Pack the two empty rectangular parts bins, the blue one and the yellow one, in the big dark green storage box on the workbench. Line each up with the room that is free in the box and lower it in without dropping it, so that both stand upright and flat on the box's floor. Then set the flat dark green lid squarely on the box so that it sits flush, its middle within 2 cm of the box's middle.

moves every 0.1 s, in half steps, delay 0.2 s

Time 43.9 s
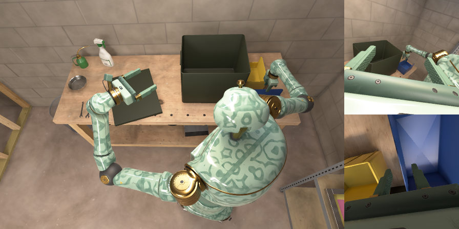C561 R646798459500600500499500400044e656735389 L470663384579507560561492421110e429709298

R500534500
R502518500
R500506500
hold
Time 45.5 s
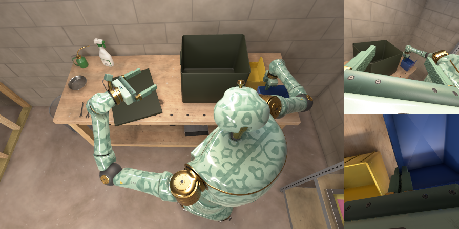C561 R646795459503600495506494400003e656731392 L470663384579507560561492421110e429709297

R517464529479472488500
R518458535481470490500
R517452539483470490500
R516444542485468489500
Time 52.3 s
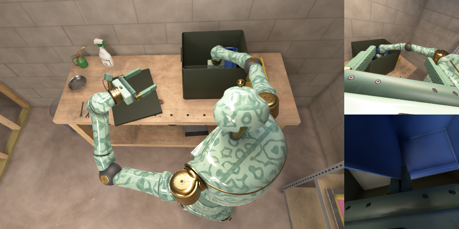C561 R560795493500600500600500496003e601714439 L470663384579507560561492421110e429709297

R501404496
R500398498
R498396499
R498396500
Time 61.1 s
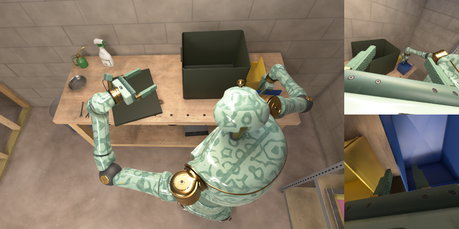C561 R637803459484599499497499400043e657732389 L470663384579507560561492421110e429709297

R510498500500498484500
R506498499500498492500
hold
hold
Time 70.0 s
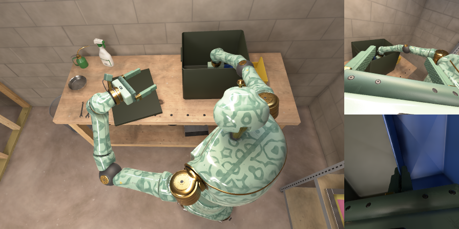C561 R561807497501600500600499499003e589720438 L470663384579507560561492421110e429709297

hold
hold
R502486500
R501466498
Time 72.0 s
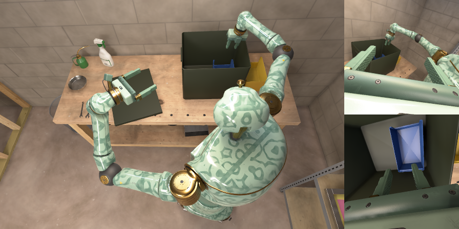C561 R585737502482598509598517506044e630691433 L470663384579507560561492421110e429709297

R599486528504502501500
R599502530503504497500
R597524531503506495500
R593544528503508493500
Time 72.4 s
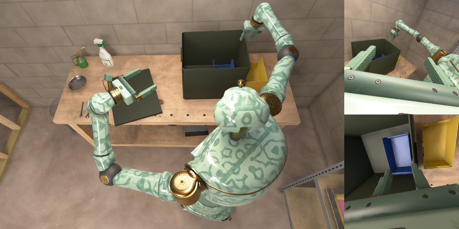C561 R606732509480597512598520505044e631691432 L470663384579507560561492421110e429709297

R589558520504508491500
R579570515504506489500
R573578506504506489500
R567584499504506489500
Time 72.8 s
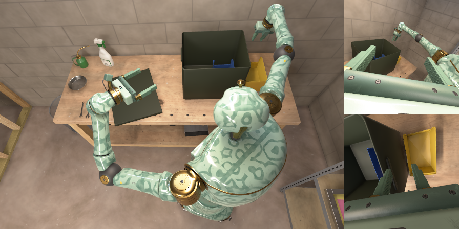C561 R626742514485598515599516500044e626694434 L470663384579507560561492421110e429709297

R564588491504506489500
R558588483502504489500
R553586473502502489500
R549584464504502491500
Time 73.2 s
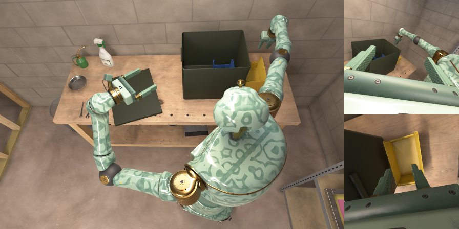C561 R640762514492598517600508496044e628702434 L470663384579507560561492421110e429709297

R545580455504500493500
R542574449503498493500
R533566455503496495500
R521552466503496497500
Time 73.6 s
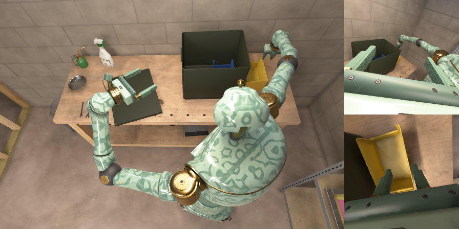C561 R651781505499598519600502496044e640704426 L470663384579507560561492421110e429709297

R510534481502496500500
R504514493
hold
R500498498
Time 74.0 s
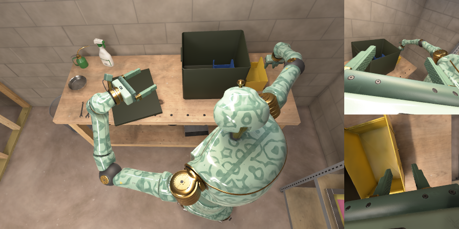C561 R655791499500598521600500498044e642704424 L470663384579507560561492421110e429709297

hold
hold
R500518500
R500538500
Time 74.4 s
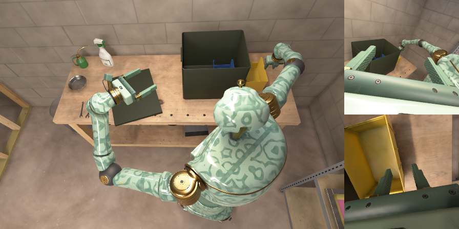C561 R655791499500598521600500498044e642704424 L470663384579507560561492421110e429709297

R500548500500500498500
R500550500
R500544500
R500532500
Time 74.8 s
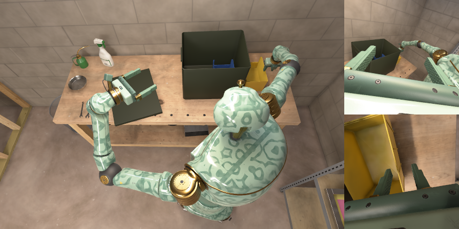C561 R655800499500598521600500498044e637712426 L470663384579507560561492421110e429709297

R500518500
hold
hold
R500498498500500500460
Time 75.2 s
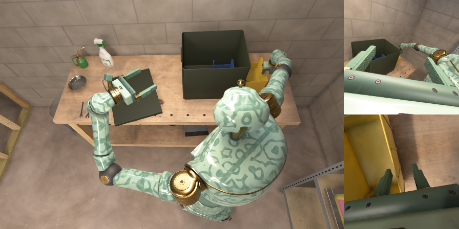C561 R655806498500598520600500498044e633718427 L470663384579507560561492421110e429709297

R500498498500500500460
R500498500500500500470
hold
R502498500
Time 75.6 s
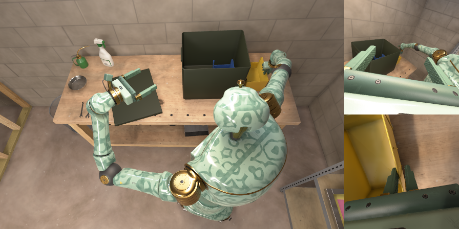C561 R655806498500598521600500498003e633717427 L470663384579507560561492421110e429709297

R502482501
R504462501
R504446499499502494500
R504436499497504488500
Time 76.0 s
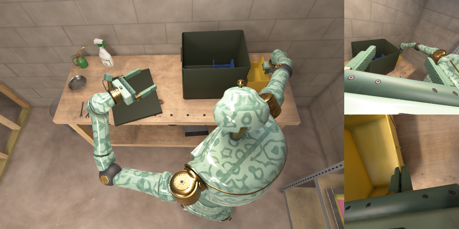C561 R655803499501598520600499498003e636713427 L470663384579507560561492421110e429709297

R507430503495506479500
R512428509494508473500
R519420518493508469500
R520410524490508467500
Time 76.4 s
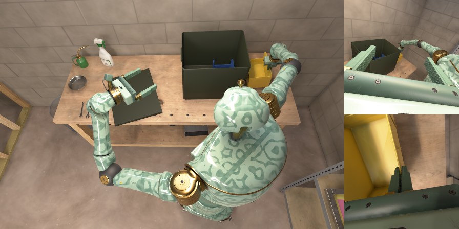C561 R657789499516597516599484495002e640704426 L470663384579507560561492421110e429709297

R520398524492508467500
R516392523493506471500
R511388520494506473500
R505388519496504474500
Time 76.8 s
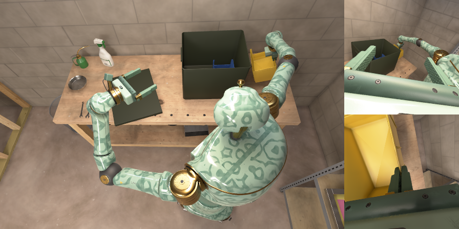C561 R661769505542591508591459492002e633702430 L470663384579507560561492421110e429709297

R498390517497502478500
R490390510498502484500
R481392506499500486500
R474394502500498490500
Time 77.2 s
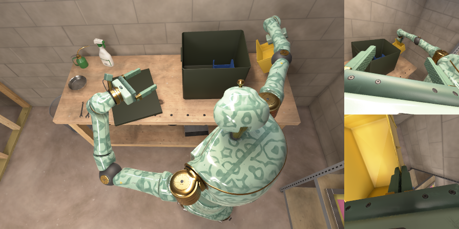C561 R662744509558582504582443491002e626697435 L470663384579507560561492421110e429709297

R465396498501498494500
R454400494501496498500
R440408491502494500500e500466498
R431414487505494503500
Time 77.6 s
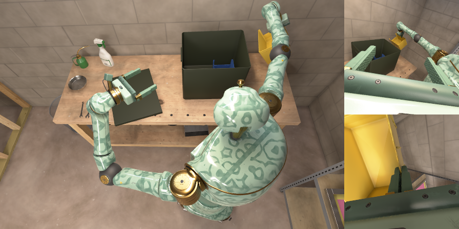C561 R656721509563578504578438491002e624690435 L470663384579507560561492421110e429709297

R420424484506494509500
R412432481505494513500
R404444483506494515500e487470499
R396454483508492517500e493456496
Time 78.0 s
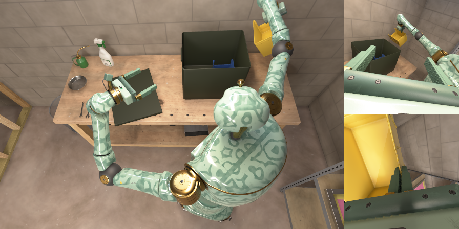C561 R641702506559580509580441493002e623684435 L470663384579507560561492421110e429709297

R389462483506492519500e491448490
R387472481505494519500e484448491
R383482484505494521500e476452495
R382490488505494523500e472458496
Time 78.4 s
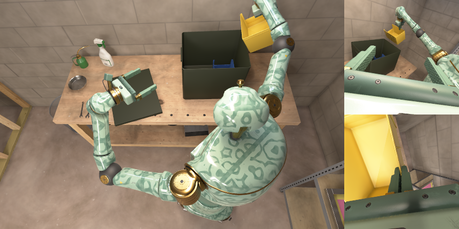C561 R619693502549586516587452494002e620674434 L470663384579507560561492421110e429709297

R379498493505494523500e465466500
R380506495503494524500
R380516497503496524500
R379522501502496524500
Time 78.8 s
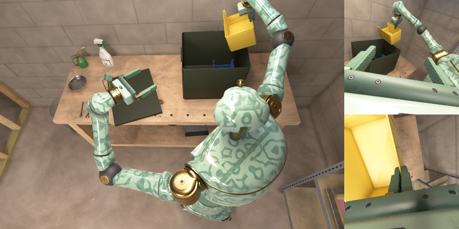C561 R594691500534592520594466496002e614667433 L470663384579507560561492421110e429709297

R382532507501496522500
R387540510501498522500
R396552514500498525500
R409560513500498525500
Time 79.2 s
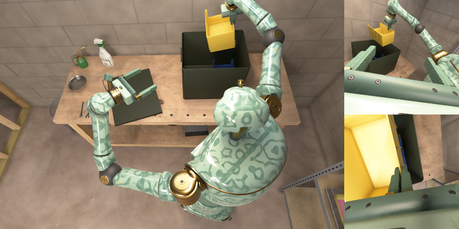C561 R569697501518596522598482498002e603668436 L470663384579507560561492421110e429709297

R437558511499500521500
R464550506498500517500
R484530502
R493510497
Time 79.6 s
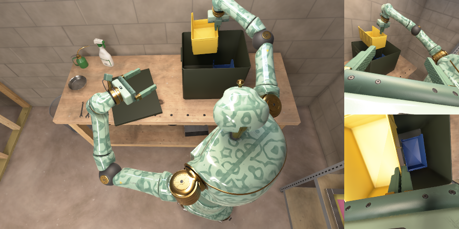C561 R553709504504598521600497498002e598674439 L470663384579507560561492421110e429709297

hold
hold
R500498498501500504500
R500498498
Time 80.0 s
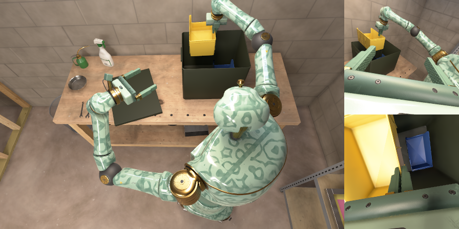C561 R551712504502598521600499498002e598674439 L470663384579507560561492421110e429709297

R497506497
R492520494500498502500
R490542494501498504500
R491566496501498504500
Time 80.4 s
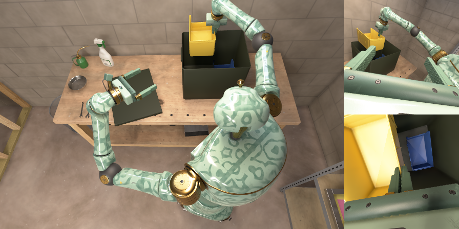C561 R551714503500598521600500498002e599676439 L470663384579507560561492421110e429709297

R497586497
R499596496
R500602498
R500602498
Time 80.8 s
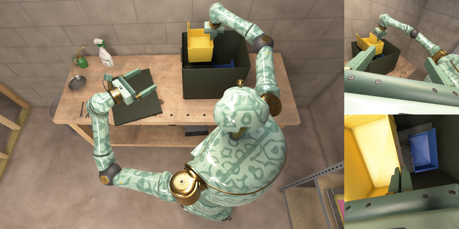C561 R549730503499598521600501499002e602684441 L470663384579507560561492421110e429709297

R501602498
R501604498
R501604498
R502604500502498500500
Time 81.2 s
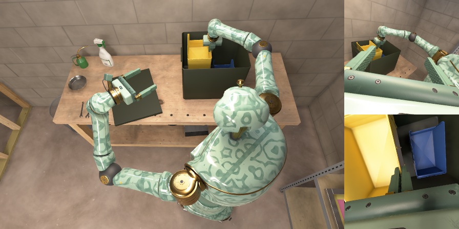C561 R549754502499598521600501499002e602694441 L470663384579507560561492421110e429709297

R502602500
R500602498e475542500
R500602498
R500602500
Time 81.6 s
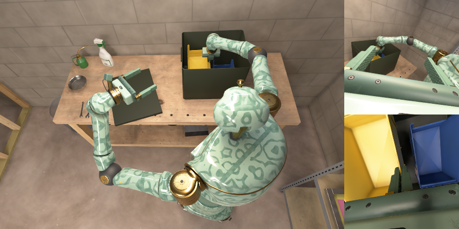C561 R549778502499598521600501499002e598704441 L470663384579507560561492421110e429709297

R502590500
R502570500
R500544500
R500526498
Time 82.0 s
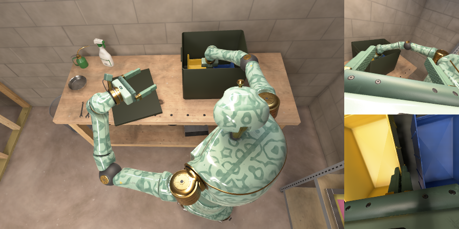C561 R549799502499598521600501499002e590715440 L470663384579507560561492421110e429709297

R500514500
hold
hold
hold
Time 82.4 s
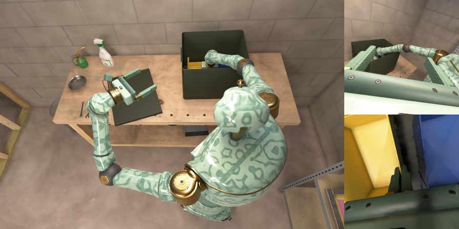C561 R549804502497598521600503499003e589718439 L470663383579507560561492421110e429709297

R500500502500500502500
hold
hold
hold
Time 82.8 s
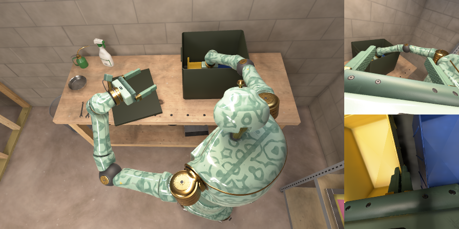C561 R549804502497598521600504499003e590718439 L470663384579507560561492421110e429709297

R500498500500500502500
hold
hold
hold
hold
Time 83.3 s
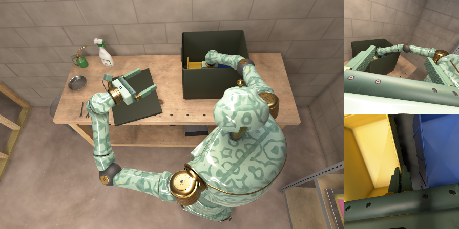C561 R549804503496598521600504499002e590718439 L470663384579507560561492421110e429709297

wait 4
R500498498500500500525
hold
hold
R502500500
R502492500500500498500
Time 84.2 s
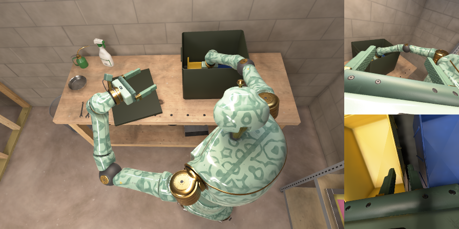C561 R549804502496598521600504499027e590717439 L470663384579507560561492421110e429709297

R502474500501500494500
R501450498
R501426498
R501408498498500500516
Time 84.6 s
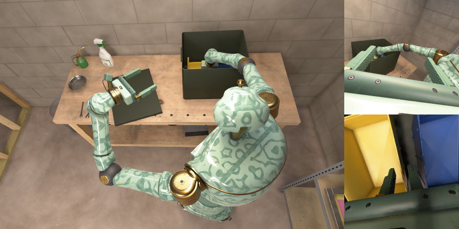C561 R549798502499598521600501499027e592714440 L470663384579507560561492421110e429709297

R500400498
R500396498
R500394500e519446504
R500404498497504503500
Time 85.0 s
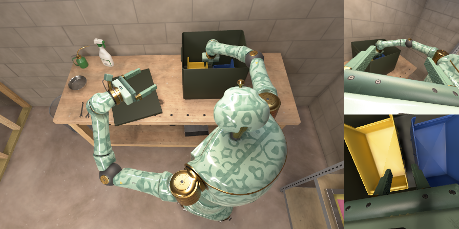C561 R549777502499598521600502500043e600703441 L470663384579507560561492421110e429709297

R497430495493514512500
R494456493488520519500
R494472491485522522500
R493480489483524522500
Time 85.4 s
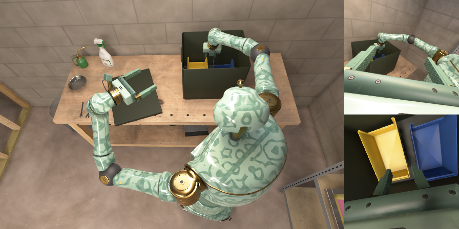C561 R548761502492598517599509491043e603696441 L470663384579507560561492421110e429709297

R491482490483526522500
R491484490485524522500
R491486490485524522500
R491486490482524521500
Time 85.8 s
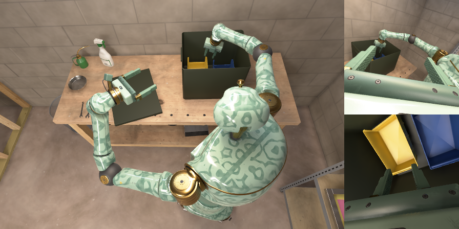C561 R547757500478597507593523471043e606696441 L470663384579507560561492421110e429709297

R491488490482524521500
R490488490484524520500
R490486490482524519500
R493484487482524519500
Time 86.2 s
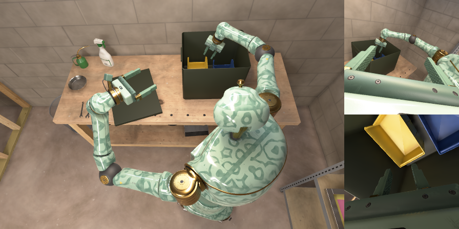C561 R545754497464593499581531451043e609696440 L470663384579507560561492421110e429709297

R493484487482524519500
R495482487480524519500
R496480484479526517500
R498478482481526517500
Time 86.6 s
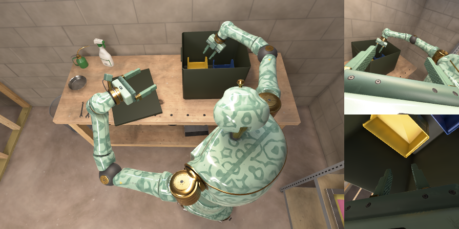C561 R543750495451587494566532432043e612697439 L470663384579507560561492421110e429709297

R499474480481524517500
R502472475479524517500
R505470470479526515500
R510468465479526515500
